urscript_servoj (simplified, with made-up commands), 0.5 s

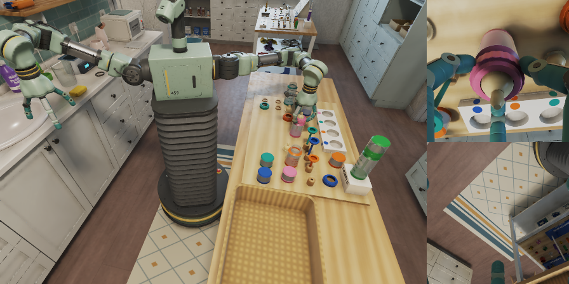R joints 6 118 11 107 -99 119 70, 321 -468 302, 0 0 -100, 0 100 0, 142, tips 0 -82 147, 71 41 147, -71 41 147. L joints 95 110 -85 120 -129 123 152, 220 550 120, 0 0 -100, -100 -7 0, 51, tips 0 33 146, 30 -17 146, -29 -17 146. Torso joints 340. Base. Camera 1047 31 780, -73 8 -68, 12 99 0
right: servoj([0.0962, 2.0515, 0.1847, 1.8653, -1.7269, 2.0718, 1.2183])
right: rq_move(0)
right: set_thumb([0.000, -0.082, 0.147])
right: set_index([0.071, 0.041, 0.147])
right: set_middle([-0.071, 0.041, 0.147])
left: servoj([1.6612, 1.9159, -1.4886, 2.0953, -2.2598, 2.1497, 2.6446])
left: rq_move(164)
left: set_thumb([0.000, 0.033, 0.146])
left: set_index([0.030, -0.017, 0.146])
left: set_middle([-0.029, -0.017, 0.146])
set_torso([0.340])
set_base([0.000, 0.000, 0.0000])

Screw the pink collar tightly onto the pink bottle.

right: servoj([0.0938, 2.0519, 0.1868, 1.8664, -1.7263, 2.0707, 1.2209])
left: servoj([1.5599, 1.9233, -1.4498, 2.0979, -2.1990, 2.0462, 1.9776])
left: rq_move(191)
left: set_thumb([0.000, 0.012, 0.139])
left: set_index([0.003, -0.002, 0.133])
left: set_middle([-0.003, -0.002, 0.133])
set_base([0.000, 0.000, 0.0001])
